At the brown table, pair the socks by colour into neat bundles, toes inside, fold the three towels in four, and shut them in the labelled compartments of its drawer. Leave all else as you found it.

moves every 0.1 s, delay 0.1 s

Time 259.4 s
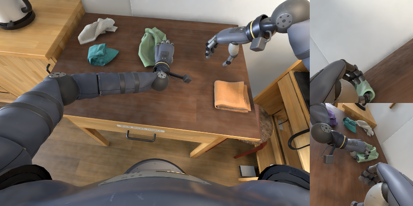C562 R557604349500600500424500565050t515514624i521579625m504579625r488580622l473582610e622579275 L516630382512571570488571430030t515476624i521431625m504431625r488430622l472429609e433592308 E500562

L500500505e502505497
L500500505t500499500e502505497
L500500505e501505497
L499500505
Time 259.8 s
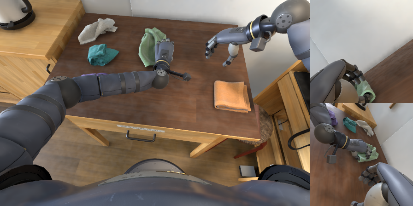C562 R557605349500600500424500565050t515514624i521579625m504579625r488580622l473582610e622579275 L516630385512571570488571430031t515476624i521431625m504431625r488430622l472429609e433594306 E500562

L499500505
L499499505
L499499504
L497499504
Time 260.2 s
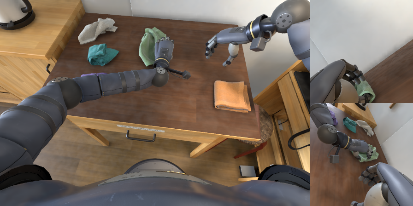C562 R557604349500600500424500565050t515514624i521579625m504579625r488580622l473582610e622579275 L516629387512571570488571430030t515475624i521431625m504431625r488430622l472428609e434594306 E500562

L496499503
L495499502
L495499501
L496499500
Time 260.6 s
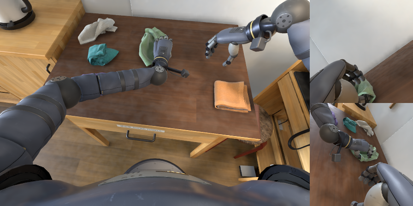C562 R557604349500600500424500565050t515514624i521579625m504579625r488580622l473582610e622579275 L515629388512571570488571430030t515475624i521431625m504431625r488430622l472429609e433594306 E500562

L496499500
hold
L498500500
hold
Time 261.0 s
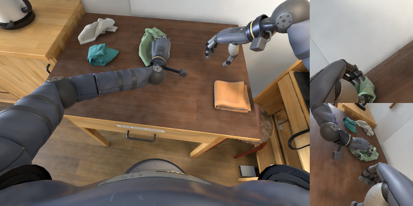C562 R557604349500600500424500565050t515514624i521579625m504579625r488580622l473582610e622579275 L513629389512571570488571431030t515475624i521431625m504431625r488430622l472428609e432594306 E500562

L499500500
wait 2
Lt500496500i500504500m500503500r500504500l500504500
Lt500495500i500505500m500504500r500505500l500505500
Li500505500m500504500r500505500l500505500
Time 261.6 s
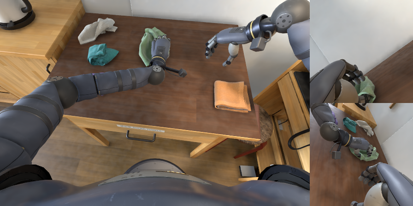C562 R557604349500600500424500565050t515514624i521579625m504579625r488580622l473582610e622579275 L513629389512571570488571431028t515475624i521431625m504431625r488431622l472429609e431594306 E500562

Lt500496500i500505500m500504500r500505500l500505500
Lt500496500i500505500m500504500r500505500l500505500
Lt500496500i500505500m500504500r500505500l500505500
Lt500496500i500505500m500504500r500505500l500505500
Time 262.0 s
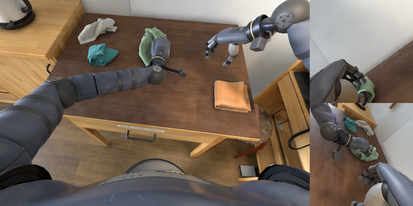C562 R557604349500600500424500565050t515514624i521579625m504579625r488580622l473582610e622579275 L513629389512571570488571431016t515469624i521438625m504437625r488438622l472436609e431594306 E500562

Lt500496500i500505500m500504500r500505500l500505500
Lt500496500i500506500m500504500r500505500l500505500
Lt500496500i500506500m500505500r500505500l500505500
Lt500495500i500506499m500505500r500505500l500505500
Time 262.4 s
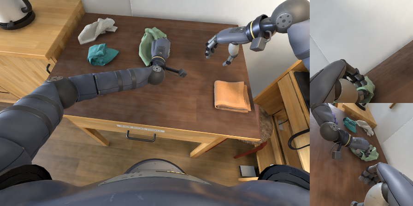C562 R557604349500600500424500565050t515514624i521579625m504579625r488580622l473582610e622579275 L513629389512571570488571431006t515464624i521445626m504442625r488445622l472443609e431594306 E500562

Lt500495500i500507499m500505500r500506500l501505500
Lt500494499m500505500r500505500l501505500
Lt500493499m500505500
Lt500497499i499503499m500505500
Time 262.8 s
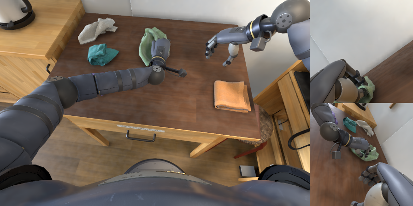C562 R557604349500600500424500565050t515514624i521579625m504579625r488580622l473582610e622579275 L513629389512571570488571431000t515463625i522447626m504448625r488451622l472449609e431594306 E500562

Lt501489497i499507498m500502499
Lt502476491i498514495m500505497
Lt504464483i498520491m501508494
Lt505462481i497522490m501509494
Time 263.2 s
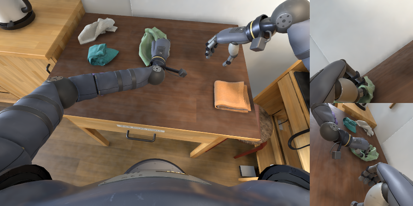C562 R557604349500600500424500565050t515514624i521579625m504579625r488580622l473582610e622579275 L513629389512571570488571431000t515462625i521448626m504450626r488453622l473451609e431594306 E500562

L499499500
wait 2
L500500499
hold
L499499499
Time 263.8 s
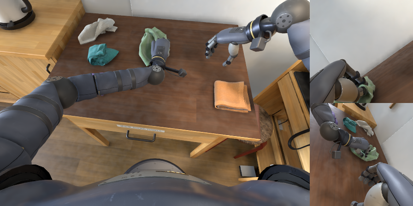C562 R557604349500600500424500565050t515514624i521579625m504579625r488580622l473582610e622579275 L513629388512571570488571431000t516461625i522448626m504450625r488453622l473451609e431594306 E500562

hold
hold
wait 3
L499499499
hold
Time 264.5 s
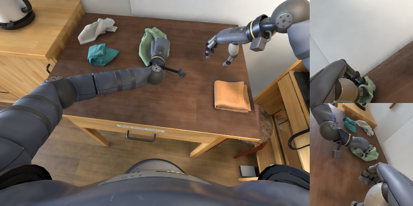C562 R557604349500600500424500565050t515514624i521579625m504579625r488580622l473582610e622579275 L512628388512571570488571431000t516461625i522448626m504450625r488453622l473451609e431594306 E500562

hold
hold
L501497500501503498500
L503493499501506496500
L504488498502509494500
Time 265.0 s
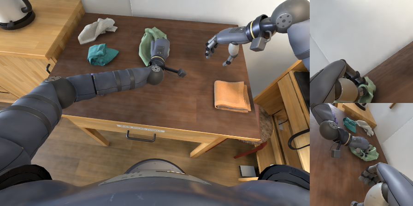C562 R557604349500600500424500565050t515514624i521579625m504579625r488580622l473582610e622579275 L512628388515570570487571431000t516461625i522448626m504450625r488453622l473451609e429593306 E500562

L506485498503512492500
L506483498503514492500
L505482497502515493500
L505481496501515494500
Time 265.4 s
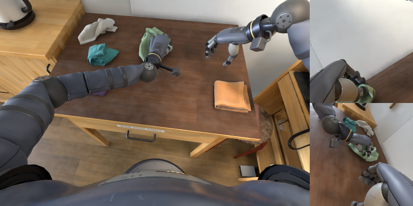C562 R557604349500600500424500565050t515514624i521579625m504579625r488580622l473582610e622579275 L516621387534565568484575436000t516461625i522447626m504450625r488453622l473451609e424592306 E500562

L504481497501515495500
L502479497501516496500
L501477496501516497500
L501476495500516498500
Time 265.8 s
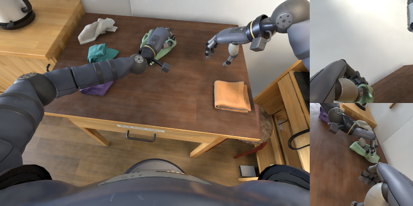C562 R557604349500600500424500565050t515514624i521579625m504579625r488580622l473582610e622579275 L518612385554561559475578442000t516460625i522447626m504450625r488453622l473451609e417588305 E500562

L500476494499516500500
L500473494499516502500
R500500500 L500472494498516503500
L500472493497515504500
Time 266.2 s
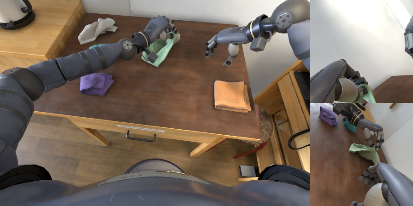C562 R557604349500600500424500565050t515514624i521579625m504579625r488580622l473582610e622579275 L519601382566561544462577449000t516460625i522447626m504450625r488453622l473451609e411583306 E500562

L501471493497515506500
L502470492496514508500
L501471492495512510500
L501471492495510512500
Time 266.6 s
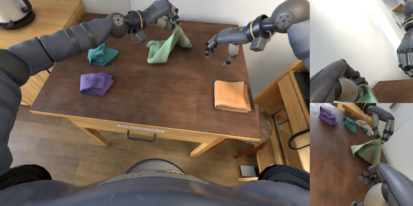C562 R557605349500600500424501565050t515514624i521579625m504579625r488580622l473582610e622579275 L519589378568569525444571456000t516460625i522447626m504450625r488453622l473451609e409569310 E500562

L501472492495508513500
L499473493495505514500
L497474493494503515500
L494474493494501515500
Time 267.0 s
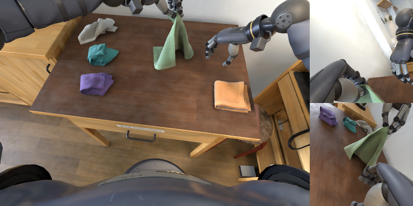C562 R557605349500600500424501565050t515514624i521579625m504579625r488580622l473582610e622579275 L519577375555583511427555459000t516461625i523447626m504450624r488453622l473451609e411546314 E500562

L491476493495499515500e509449494
L488477493496496515500
L486478493496494515500
L485481494496493514500
